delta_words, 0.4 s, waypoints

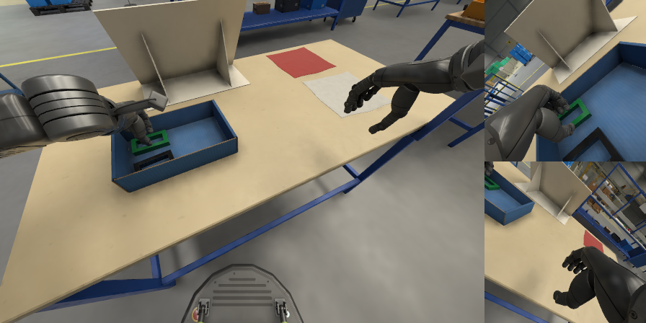R 261 231 280, -4 100 8, -43 -9 90, 51, tips 15 14 124, 21 80 125, 4 80 125, -13 81 122, -27 83 110. L -256 317 309, -5 99 13, 33 14 -93, 27, tips 15 -25 125, 21 -67 126, 4 -67 125, -13 -67 122, -28 -69 109. Base. Head 0 39. Camera 374, 0 82 58, 100 0 0

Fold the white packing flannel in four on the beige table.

R right 0 open 1t500500500i500501500m500500500r500500500l500500500 L right 14 up 53 near 9 tipnear 3 cw 18 open 9t501503500i500495500m500495500r500495500l500495500 B500500500
